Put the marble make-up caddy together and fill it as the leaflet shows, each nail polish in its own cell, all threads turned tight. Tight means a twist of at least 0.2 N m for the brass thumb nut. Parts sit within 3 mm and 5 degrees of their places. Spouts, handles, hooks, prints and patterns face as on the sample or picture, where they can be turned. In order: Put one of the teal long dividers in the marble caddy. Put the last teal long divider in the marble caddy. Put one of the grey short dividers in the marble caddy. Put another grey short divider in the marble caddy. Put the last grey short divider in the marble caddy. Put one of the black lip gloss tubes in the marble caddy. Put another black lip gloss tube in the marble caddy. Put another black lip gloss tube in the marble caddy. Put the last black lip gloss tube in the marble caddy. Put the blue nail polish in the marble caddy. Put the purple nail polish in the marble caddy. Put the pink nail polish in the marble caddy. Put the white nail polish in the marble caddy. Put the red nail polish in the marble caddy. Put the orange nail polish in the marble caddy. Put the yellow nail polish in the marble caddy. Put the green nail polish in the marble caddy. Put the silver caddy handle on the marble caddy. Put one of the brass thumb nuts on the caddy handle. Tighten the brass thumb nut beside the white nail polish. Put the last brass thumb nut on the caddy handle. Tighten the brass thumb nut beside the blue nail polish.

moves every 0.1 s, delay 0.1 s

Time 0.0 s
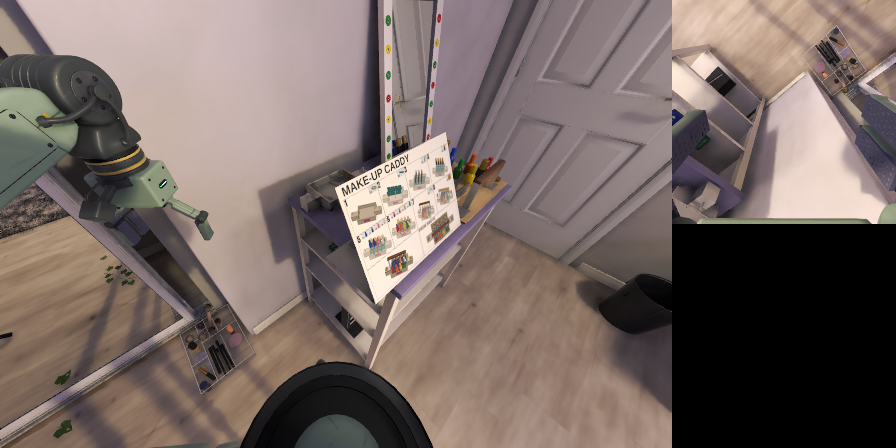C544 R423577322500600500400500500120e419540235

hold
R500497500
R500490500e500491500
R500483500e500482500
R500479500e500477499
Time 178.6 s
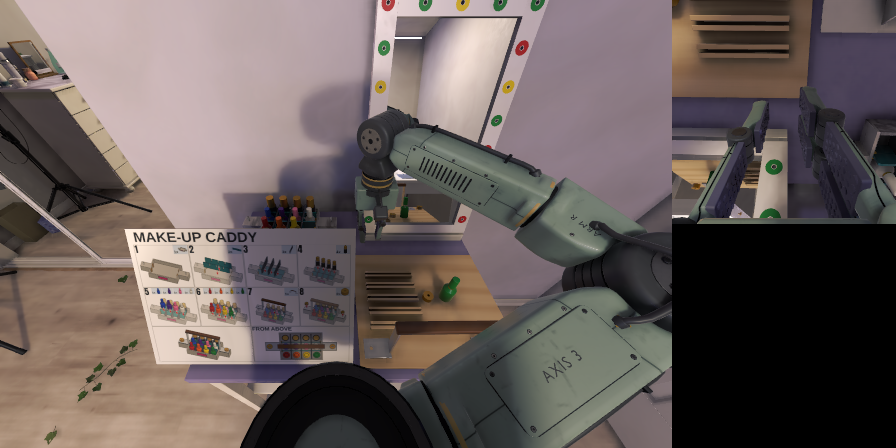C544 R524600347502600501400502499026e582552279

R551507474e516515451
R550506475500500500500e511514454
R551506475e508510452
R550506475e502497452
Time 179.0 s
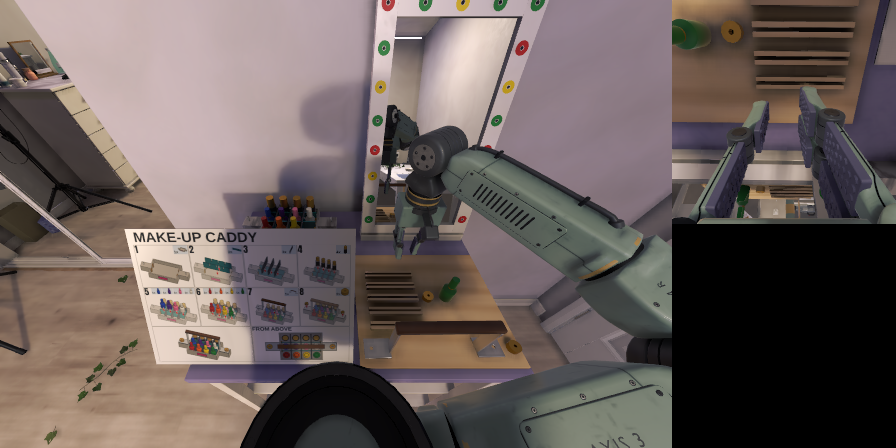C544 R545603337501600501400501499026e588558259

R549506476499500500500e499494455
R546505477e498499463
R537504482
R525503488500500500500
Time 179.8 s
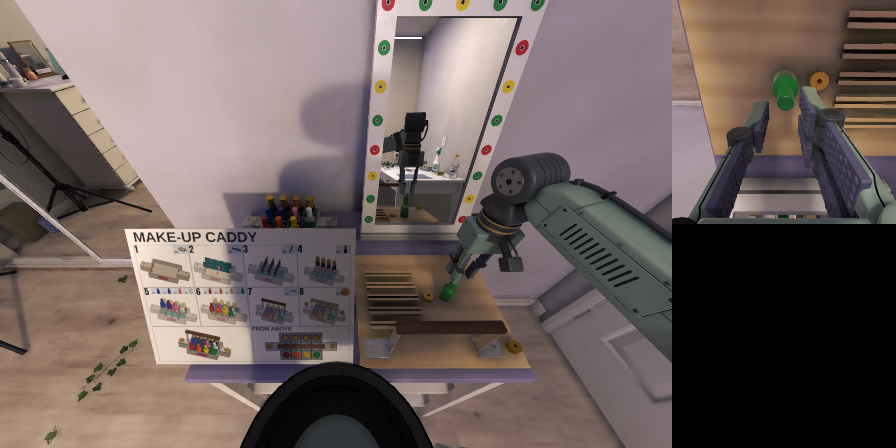C544 R572606323500600500400500499026e589560236

hold
R500505501
R500510501
R500517501
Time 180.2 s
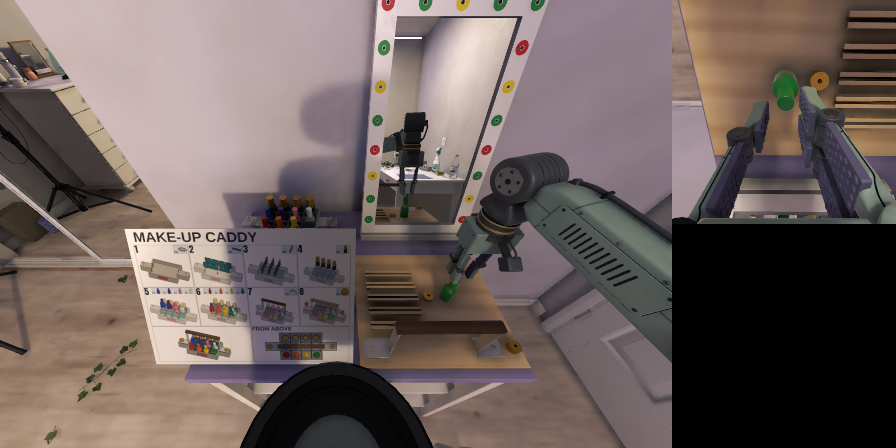C544 R572607324500600500400500499026e589560236

R500520500
R500518500e501507497
R500514500e500503499
R500507500
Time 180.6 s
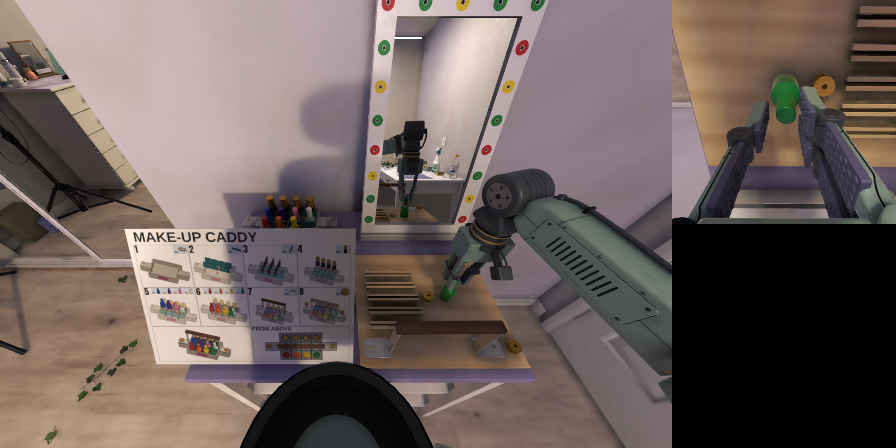C544 R572614324500600500400500499026e589564236

hold
hold
R500500500501500500485
hold
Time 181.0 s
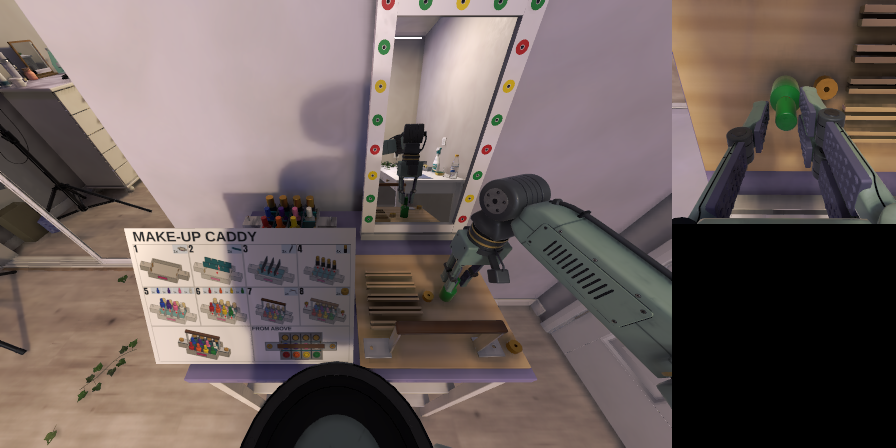C544 R572615324500600500400500499026e589564236

hold
hold
hold
hold
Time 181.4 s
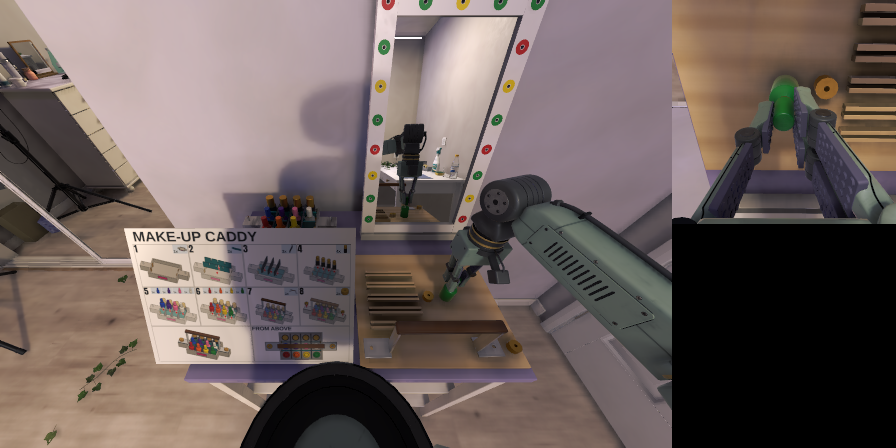C544 R572615324500600501400500499016e589564235

R500499500499500500494
R500493500
R498486501
R487480507
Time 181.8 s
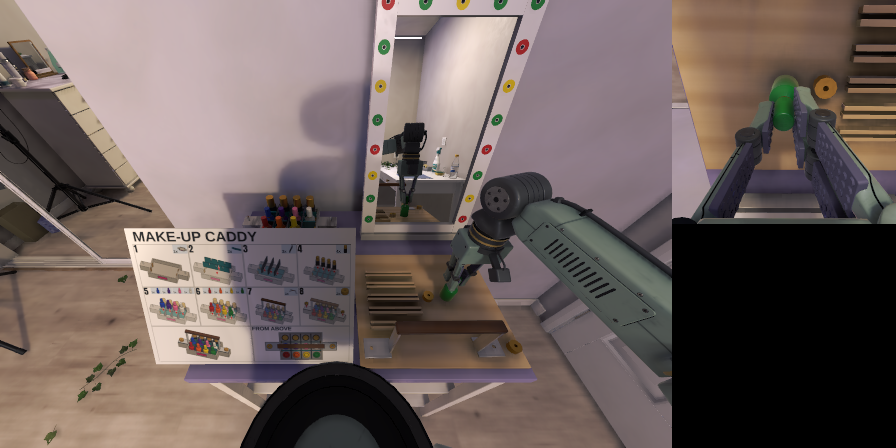C544 R572614324500600500400500499016e589564236

R473478515
R460483523e499482535
R452490527e498483541
R448494529e496485546
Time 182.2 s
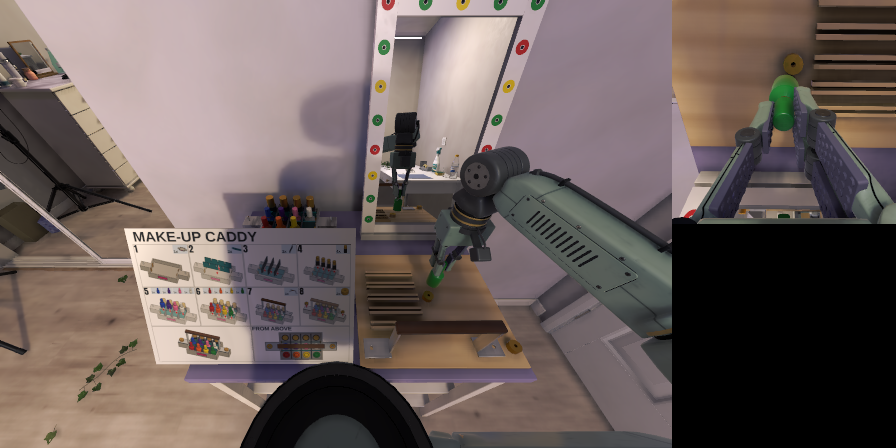C544 R560606330501600500400501499016e589559244

R448495528
R448495529
R447495529e487488550
R449495529
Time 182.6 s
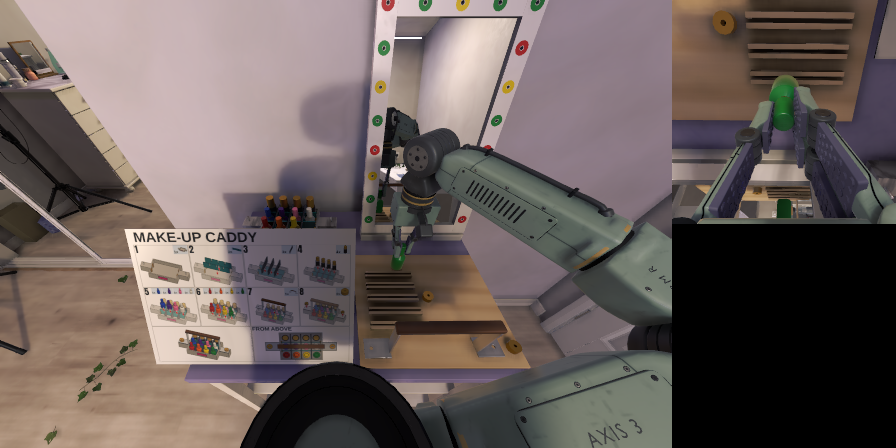C544 R538605342501600500400501499016e587554263

R449494529
R447495529
R449495529e474490547
R449494529e470490545
